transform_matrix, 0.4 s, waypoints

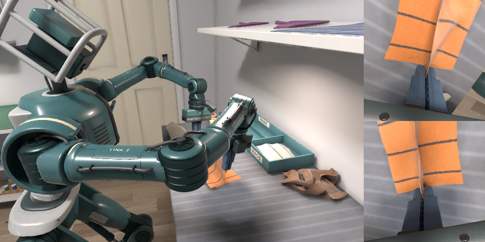R 501 -95 65, -18 8 -98, 94 30 -15, 2. L 445 128 64, -10 -17 -98, -94 -31 15, 2. Base. Camera 303 -709 498, 10 92 -39, 99 -13 -7
right matrix: -0.284 0.942 -0.180 0.501 0.950 0.302 0.082 -0.095 0.132 -0.147 -0.980 0.065; gripper: 0.002
left matrix: 0.328 -0.939 -0.099 0.445 -0.936 -0.309 -0.169 0.128 0.129 0.148 -0.981 0.064; gripper: 0.002
base: 0.000 0.000 0.000

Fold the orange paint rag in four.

right matrix: -0.276 0.929 -0.245 0.511 0.953 0.298 0.058 -0.091 0.127 -0.217 -0.968 0.046; gripper: 0.000
left matrix: 0.339 -0.926 -0.168 0.457 -0.932 -0.306 -0.193 0.132 0.127 0.222 -0.967 0.045; gripper: 0.000
